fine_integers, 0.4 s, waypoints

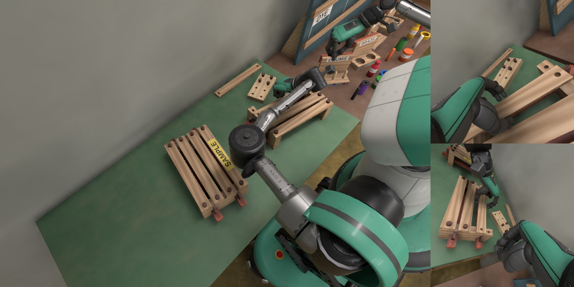R 417 -425 194, 3 3 -100, 64 77 4, 0, tips 15 43 119, 24 48 125, 4 47 123, -10 43 56, -22 42 51. L 461 -200 96, 0 -1 -100, -98 20 0, 43, tips 15 -17 125, 24 -76 126, 6 -75 126, -10 -42 59, -22 -39 54. Base. Camera 157 421 828, 41 -32 -85, -69 -72 -6
41715,-42482,19415,10649,29321,609,0,1505,4342,11884,2426,4787,12460,418,4709,12341,-1003,4326,5576,-2220,4191,5071,46076,-19962,9633,19803,-24296,89,4298,1520,-1743,12452,2408,-7577,12578,600,-7504,12559,-991,-4158,5914,-2156,-3941,5399,0,0,0

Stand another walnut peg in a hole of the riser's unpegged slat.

47844,-38245,15946,10102,29557,449,2894,1498,2489,12285,2707,6989,12820,526,6846,12652,-994,3983,6551,-2108,3883,5904,46006,-17696,13796,19624,-24423,273,4229,1555,-1781,12453,2407,-7625,12582,597,-7440,12555,-984,-4105,6431,-2146,-3903,5739,3,3,2
